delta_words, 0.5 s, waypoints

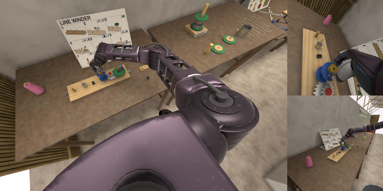R -283 526 402, 0 100 0, -95 0 31, 21, tips 12 23 104, 20 56 105, 5 57 105, -9 36 47, -18 35 43. Base. Head -30 66. Camera 629, 0 91 41, 100 0 0

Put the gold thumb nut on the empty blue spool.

R down 5 open 4t500496500i500503500m501503500r500500500l500500500 B500500500
